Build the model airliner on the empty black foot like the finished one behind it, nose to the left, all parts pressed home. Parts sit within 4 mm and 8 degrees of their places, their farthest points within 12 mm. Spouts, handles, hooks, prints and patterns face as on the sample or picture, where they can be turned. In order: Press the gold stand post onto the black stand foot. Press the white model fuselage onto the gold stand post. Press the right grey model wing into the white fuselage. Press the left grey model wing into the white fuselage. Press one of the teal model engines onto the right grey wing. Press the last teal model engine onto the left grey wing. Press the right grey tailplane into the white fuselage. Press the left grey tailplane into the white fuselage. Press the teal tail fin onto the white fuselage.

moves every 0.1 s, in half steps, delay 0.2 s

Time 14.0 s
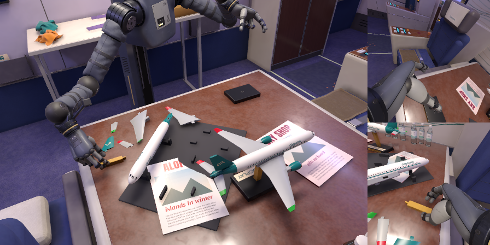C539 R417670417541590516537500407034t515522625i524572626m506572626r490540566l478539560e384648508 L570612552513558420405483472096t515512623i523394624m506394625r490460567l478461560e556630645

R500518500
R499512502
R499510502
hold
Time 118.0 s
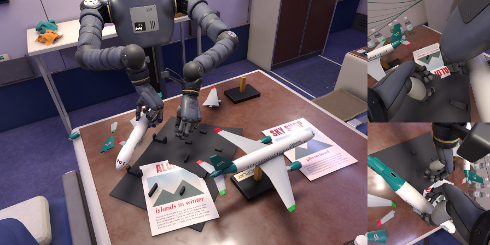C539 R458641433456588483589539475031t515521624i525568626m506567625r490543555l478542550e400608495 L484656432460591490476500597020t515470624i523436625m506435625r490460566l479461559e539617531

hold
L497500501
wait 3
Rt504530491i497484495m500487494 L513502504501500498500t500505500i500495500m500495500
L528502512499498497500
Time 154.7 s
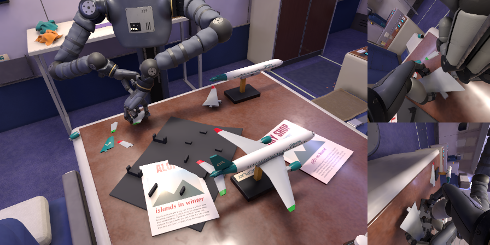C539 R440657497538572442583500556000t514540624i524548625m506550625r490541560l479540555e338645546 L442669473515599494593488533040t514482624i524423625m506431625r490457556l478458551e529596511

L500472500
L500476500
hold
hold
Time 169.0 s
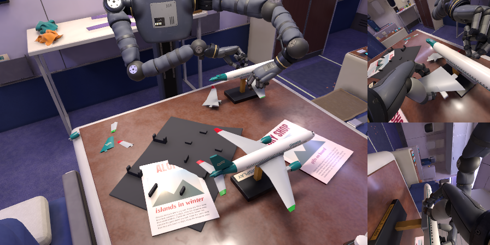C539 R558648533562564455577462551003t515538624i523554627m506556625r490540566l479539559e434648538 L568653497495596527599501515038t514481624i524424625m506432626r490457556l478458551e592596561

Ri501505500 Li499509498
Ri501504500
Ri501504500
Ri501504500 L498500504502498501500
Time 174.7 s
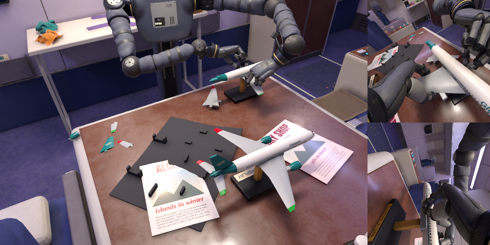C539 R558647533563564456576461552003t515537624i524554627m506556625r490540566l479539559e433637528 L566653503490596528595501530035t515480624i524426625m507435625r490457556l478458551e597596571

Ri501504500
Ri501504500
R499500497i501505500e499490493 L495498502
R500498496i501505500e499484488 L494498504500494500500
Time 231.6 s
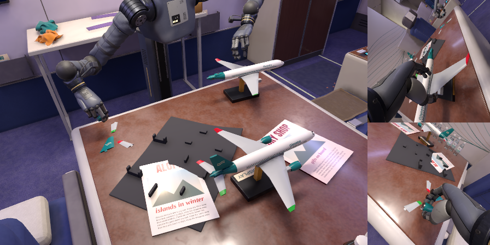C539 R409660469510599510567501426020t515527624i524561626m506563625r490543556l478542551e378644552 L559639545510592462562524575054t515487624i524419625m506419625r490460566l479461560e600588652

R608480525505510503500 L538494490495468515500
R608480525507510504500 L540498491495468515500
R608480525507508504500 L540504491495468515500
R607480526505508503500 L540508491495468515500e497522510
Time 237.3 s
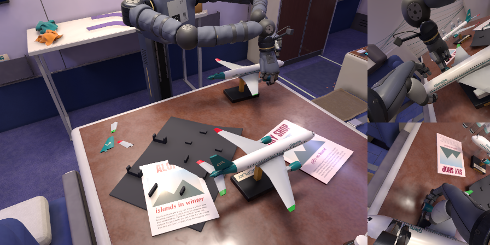C539 R583654513499592540521539410020t515527624i524560626m506563625r490543556l478542551e497600508 L589642537506590458470542586054t515487624i524419625m506419625r490460566l479461560e597606658

R492498498 L501502498
R493498496 L500504496
R493500496 L501510494
R494500499 L501514494
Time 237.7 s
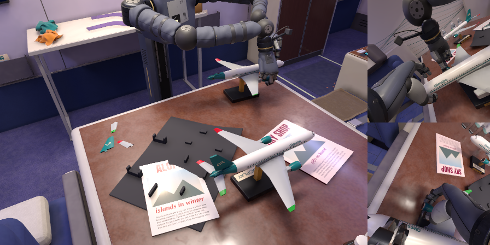C539 R582654513500592539521538410020t515527624i524560626m506563625r490543556l478542551e496600507 L589642537506590458470542586054t515487624i524419625m506419625r490460566l479461560e597606657

L500518491
L500518491
L502514492
L501510494
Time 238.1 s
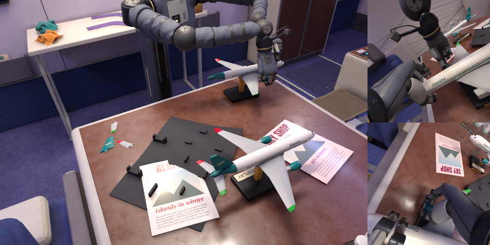C539 R581654513500592539521538410020t515527624i524560626m506563625r490543556l478542551e495600506 L589645535506590458470542586054t515487624i524419625m506419625r490460566l479461560e597608656

hold
hold
hold
Lt500494500i500505500m500504500
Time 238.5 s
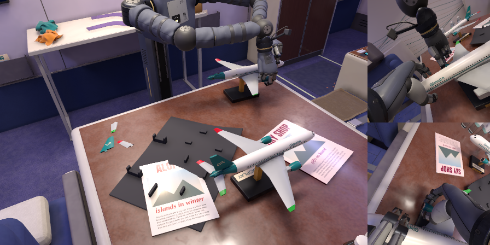C539 R581654513499592539521538410020t515527624i524560626m506563625r490543556l478542551e495600506 L589647534506590458470542586054t515487624i524419625m506419625r490460566l479461560e597609655

hold
Li500505500m501505500
Lt500496500i500505500m501504500
Li500505500m500504500
Lt500497500i500505500m500504500
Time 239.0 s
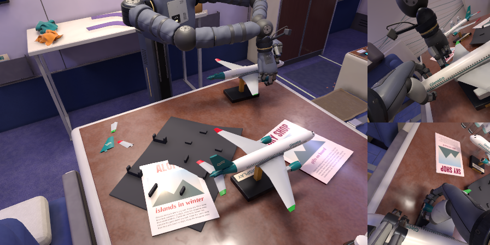C539 R581654513499592539521538410020t515527624i524560626m506563625r490543556l478542551e495600506 L589647534506590458470542586043t515482624i524424625m506424625r490460566l479461560e597609655

Lt500497500i500505500m500504500
Lt500497500i500499500m500504500
Lt500500501i500499500m500504500
Lt500494499i499504499m500502499
Lt502480495i499512498m499509497r500500498l500499498
Lt503467488i498518495m499515494r500500497l501500497
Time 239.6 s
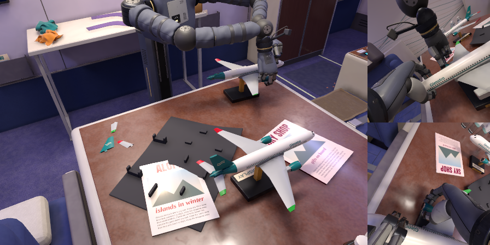C539 R581654513499592539521538410020t515527624i524560626m506563625r490543556l478542551e495600506 L589647534506590458470542586035t515479625i524428625m507429625r490460566l479461560e597609655

Lt503466487i498518495m499517494l501500497
Lt503465487i498520494m499518493r500500497l501500498
Lr500500497l500500498
Lm500518493l500500498
Lr500500497l500500498
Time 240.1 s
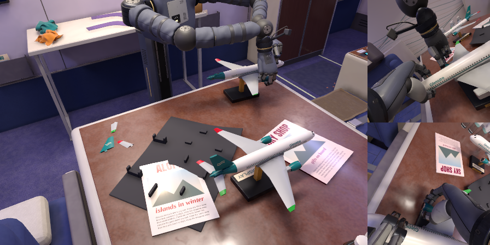C539 R581654513499592539521538410020t515527624i524560626m506563625r490543556l478542551e495600506 L589647534506590458470542586031t515476624i523430625m506430625r490460563l479461556e597609655

hold
Lr500499497l500499498
R498500499t503517495i498489496m499494497r499500501l500500501 L500500500498500499500
R496500498t504529490i497484494m499488495
R495498497t505535486i496480492m499485493 L504500502r499499498l500499499
R492498498l501500500 L505500503
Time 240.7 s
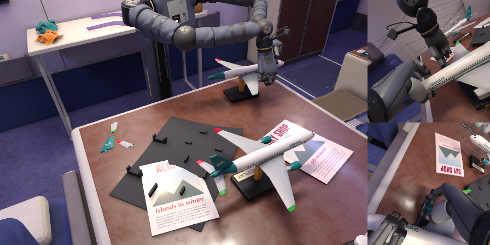C539 R581654513499592539521538410019t515527624i524560626m506563625r490543556l478542551e495600506 L589647534506590458470542586031t515476624i524430625m507430625r491459558l479460553e597609655

R490500497t504535485i497478491m500485493r500500499 L509500504
R488498496l500500499 L509500504
R487498494 L509500504r500498499l500499499
hold
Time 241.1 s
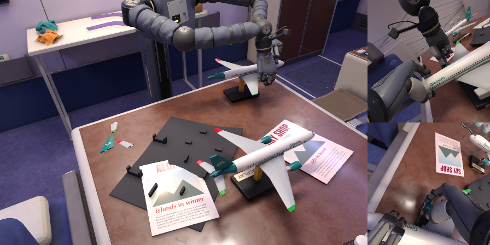C539 R580654512500592539522538410018t516529624i524561626m506562625r490543557l478542552e494600505 L590647534505590457471542586031t516476624i524430625m507430625r490458556l478459552e597609655

hold
hold
R493500496
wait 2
R491500496 L511500505
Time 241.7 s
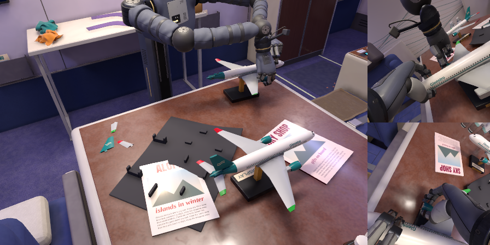C539 R580654512500592539521538410018t518528624i528560626m507562625r490542556l478542551e493600505 L590647534505590457471542586031t516476624i525430625m507430625r490457555l478458551e597609655

R489500495
R487500494
R487500494 L513500504
hold
hold
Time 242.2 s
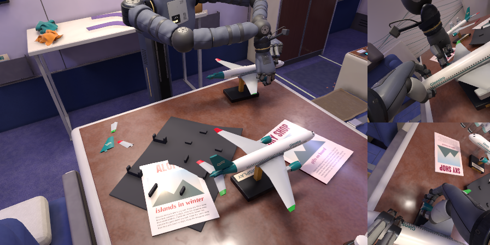C539 R579653512500592539521538410018t518528624i528560626m507561625r490542556l478542551e493600504 L590647534505590457471542586031t516476624i525430625m507430625r490457555l478458551e597609655

L514500507
hold
Rt500536485i491478490m498487494r500501500
hold
hold
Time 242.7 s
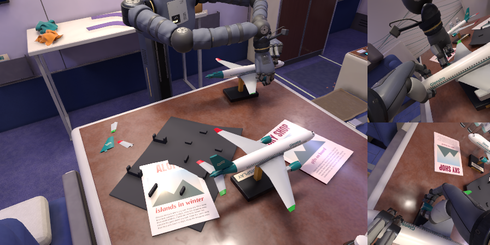C539 R578653512500592539521538410018t519528625i528560626m507561625r490542556l478542551e492600504 L589647534505590457472543586031t516476624i525430625m508430625r490457555l478458551e597609655

R492502494
R490502493 L516500508
R487502494
R486502493t500536485m500488495 L518500509
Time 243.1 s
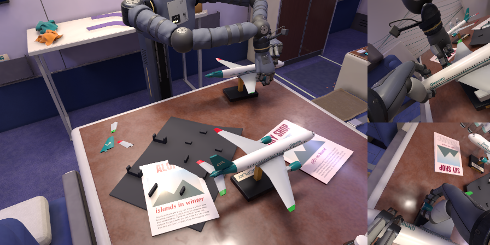C539 R578653512500592539522538410018t518528625i524560626m505561625r490543556l478542551e492600504 L589647534505590457472543586031t516476624i525430625m508429625r490457555l478458551e597609655

hold
R490502493
Rt498536485
hold
hold
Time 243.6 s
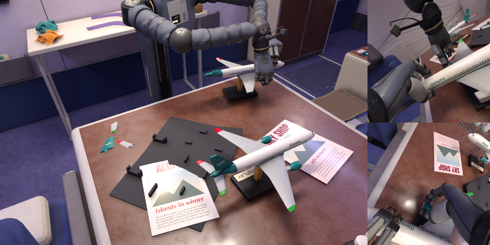C539 R578653512500592540522538410018t518528625i524560626m506560625r490543556l478542551e491600503 L589647534504590456472543586031t516475624i525430625m508429625r490457555l478458551e597609655

R492502494 L516500508
R495502497t497536485 L513500506
R498500499 L507500504
R501498503 L504500502
R503498504 L502500501
R503498504500500500500 L500500500
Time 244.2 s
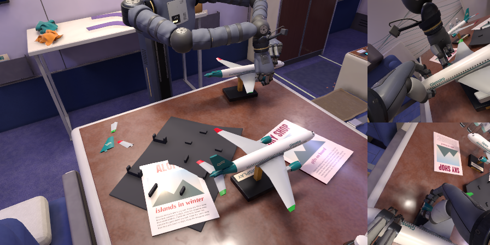C539 R578653512500592539521538410018t517528625i524560626m506561625r490543556l478542551e492600504 L589647534505590457472543586031t515475624i525430625m508429625r490457555l478458551e597609655

hold
R499498502 Lt506466486m498518493
hold
Rt502534485m500485493
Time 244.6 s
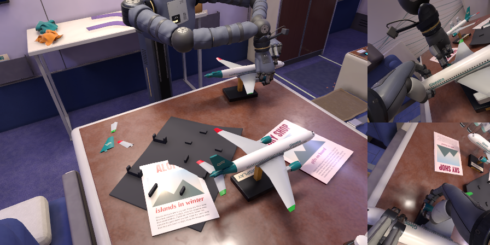C539 R579653513500592539521538410018t514528624i524560626m506562626r490543556l478542551e493600504 L589647533506590457471543586031t514475624i525430625m507429625r490457555l478458551e597610654

Rt501527490i497483493m500489495 Lt505474491i498515496m499514495
Rt500509498i499494498m500496499 Lt502491498i499505499m500505499
R499496502t500499500i500501500m499501500 Lt500501500i500499500m500499500
Rt500498500i500502500m499502500 Lt500502500i500498500m500498500
Rt499497500i500503500m499503500 Lt500503500i500497500m500497500
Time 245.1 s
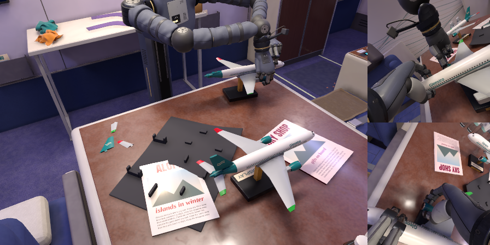C539 R578653513500592539521538410019t514528624i524561626m506563626r490543556l478542551e493600504 L589647533506590457471543586033t514477624i525430625m507429626r490457555l478458551e597610654

Rt500496499i499503499m500503499 L501498503t500504500i500496500m500497500
Rt500495500i499509499m500507499r500498503l501498502 Lt501506500i499494499m500495499r500502504l500502503
Rt501497500i499508499m501506499r500499503l501497503 Li499496500l501503505
Rr500498507l500499504 Lt501502500i499499500m500499500r500502507l501502506
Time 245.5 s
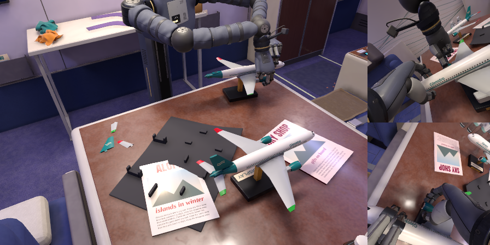C539 R578653513500592539521538410028t514524624i524566626m506568626r490543556l478542551e493600504 L589647534506590457470542586041t514480624i525425625m507424626r490457556l478458551e597610654

Rt501500500i500501500m500499500r500500504l500500503 L498500499r500500504
Rt501501500i500498500m500498500r500500504l501500502 Lr500500502l500500504
Rr500500502l501500502 Lr500500502l500500502
R499498502r500500502 L500498500r500500502l500500502
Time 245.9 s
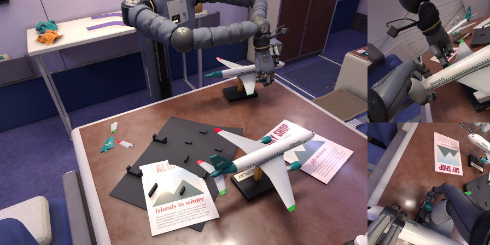C539 R578653513500592539521538410035t514522624i523573625m506572625r490541562l478540555e493600504 L589647534506590457470543585046t515483624i524423625m507422625r490459562l479460557e597610654

Rr500500502l500500502 L500492500r500500502
R499494502 L500484500r500500502
R498488499r500499501l500500502 L500476500501500503500e505478498
R498482495 L500472500r500501501
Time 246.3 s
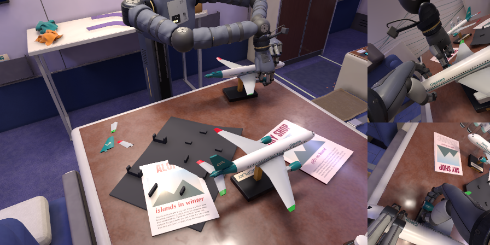C539 R578652513500592539521538410033t515523624i523571625m506571625r490541565l478539558e493600504 L589646534506590457470543586046t515483624i524423625m507422625r490459565l478461559e597610654

L500480500
hold
hold
hold
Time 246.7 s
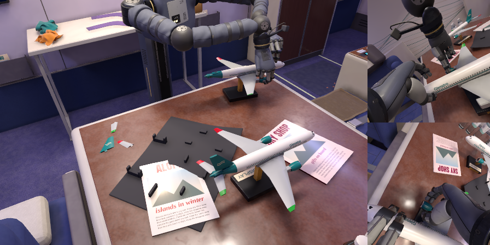C539 R578650512500592539521538410033t515523624i523571625m506571625r490540566l478539559e492599504 L589641534505590458470542586046t515483624i524423625m507422625r490460566l478461559e598606654

R498486495498498499500t500505500i500496500m500495500 L501492494505502507500t500496501i500505500m499505500
R495472491497494496500 L504484488510504516500
R489470490495488491500i500496500m500495500 L505486480513508522500t500496500i500505500m500505500
R484476492493484488500t500504500i500496500m500495500 L506494479517508529500t500495500i500505500m500505500
R479480494487478485500t500504500i500496500m500495500 L508496475518508531500t500495500i500505500m500505500
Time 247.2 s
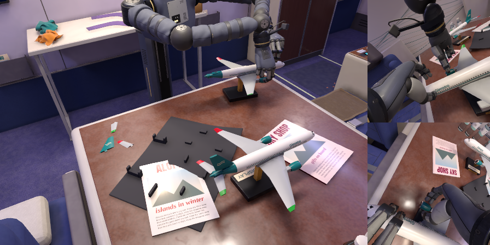C539 R578647511500592538523537410027t515526624i523568625m506567625r490540566l478539559e492598503 L589640532499592461469537587040t515481625i524426625m506426626r490460566l478461559e598603652

R475482497485472481500t500504500i500496500m500495500e449492464 L508498475520508532500t500496500i500505500m500505500
R472484497486470479500t500504500i500496500m500495500 L506500474520510532500t500499500i500505500m500505500
R472486497486470479500t500504500i500496500m500495500 L506502474519510534500i500505500m500505500
R472492497486470479500t500504500i500495500m500495500 L506502474519510534500i500505500m500506500
